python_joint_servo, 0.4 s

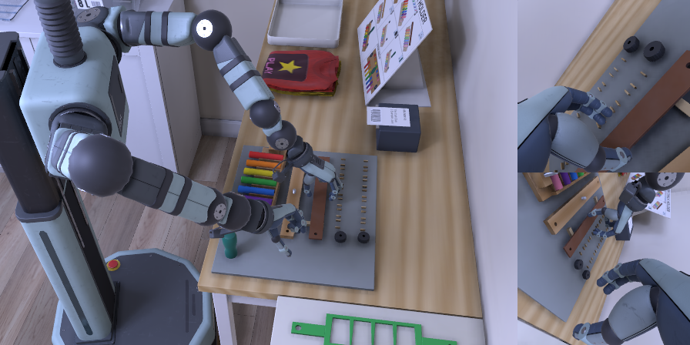R joints 156 46 -10 125 -7 7 -112, 482 -310 937, 46 -27 -85, 50 87 0, 51, tips 13 8 105, 20 71 105, 5 71 105, -8 34 56. L joints 103 -16 42 68 36 7 -11, 579 -88 824, 1 0 -100, -97 23 0, 42, tips 13 -12 105, 20 -66 105, 5 -66 105, -8 -34 55. Torso joints 712. Base. Camera 379 -1062 1908, 4 70 -71, 100 -9 -4
right.servo_j([2.718, 0.811, -0.170, 2.180, -0.114, 0.130, -1.949])
right.gripper.move(0.051)
right.move_thumb(0.013, 0.008, 0.105)
right.move_index(0.020, 0.071, 0.105)
right.move_middle(0.005, 0.071, 0.105)
right.move_ring(-0.008, 0.034, 0.056)
left.servo_j([1.806, -0.279, 0.728, 1.183, 0.633, 0.120, -0.195])
left.gripper.move(0.042)
left.move_thumb(0.013, -0.012, 0.105)
left.move_index(0.020, -0.066, 0.105)
left.move_middle(0.005, -0.066, 0.105)
left.move_ring(-0.008, -0.034, 0.055)
torso.move(0.712)
base.move(0.000, 0.000, 0.000)

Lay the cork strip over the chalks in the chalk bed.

right.servo_j([2.721, 0.811, -0.171, 2.181, -0.114, 0.128, -1.948])
right.move_index(0.019, 0.072, 0.105)
right.move_middle(0.005, 0.071, 0.106)
right.move_ring(-0.008, 0.034, 0.055)
left.servo_j([1.735, -0.255, 0.781, 1.156, 0.663, 0.177, -0.261])
left.move_index(0.020, -0.066, 0.106)
